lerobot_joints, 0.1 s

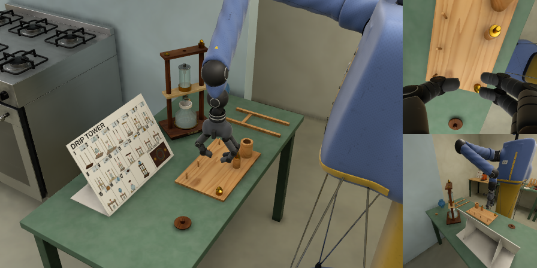R joints 99 14 -125 118 -58 -7 1, 561 6 123, -1 -1 -100, -99 -15 1, 35, tips 0 -30 158, 15 28 160, -15 28 160. Torso joints 747. Base. Camera 11 1191 1136, 38 -73 -57, -89 -46 0
{"j1.pos": 98.8, "j2.pos": 13.9, "j3.pos": -124.6, "j4.pos": 118.3, "j5.pos": -57.9, "j6.pos": -6.7, "j7.pos": 1.0, "grip.pos": 23, "thumb_x.pos": 0.0, "thumb_y.pos": -29.6, "thumb_z.pos": 158.3, "index_x.pos": 15.2, "index_y.pos": 28.2, "index_z.pos": 160.0, "middle_x.pos": -15.2, "middle_y.pos": 28.2, "middle_z.pos": 160.1, "t1.pos": 747.4, "forward.pos": 0.0, "left.pos": 0.0, "turn_left.pos": 0.0}

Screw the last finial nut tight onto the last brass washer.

{"j1.pos": 95.8, "j2.pos": 9.3, "j3.pos": -125.4, "j4.pos": 116.9, "j5.pos": -56.9, "j6.pos": -9.7, "j7.pos": -2.4, "grip.pos": 23, "thumb_x.pos": 0.0, "thumb_y.pos": -29.6, "thumb_z.pos": 158.4, "index_x.pos": 15.2, "index_y.pos": 27.7, "index_z.pos": 160.0, "middle_x.pos": -15.2, "middle_y.pos": 28.1, "middle_z.pos": 160.1, "t1.pos": 747.9, "forward.pos": 0.0, "left.pos": 0.0, "turn_left.pos": 0.0}
